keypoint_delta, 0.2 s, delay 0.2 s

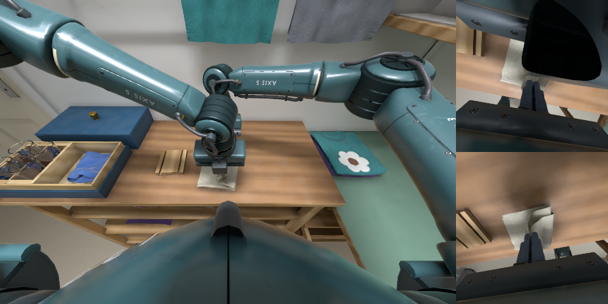R -21 353 315, 0 98 -21, 100 0 0, 2. L -17 354 250, 0 98 21, 100 0 0, 3. Base. Head 0 48. Camera 427, 0 74 67, 100 0 0

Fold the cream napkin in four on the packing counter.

R478523502505501500496501500 L478523502496500500505500500 B500500500
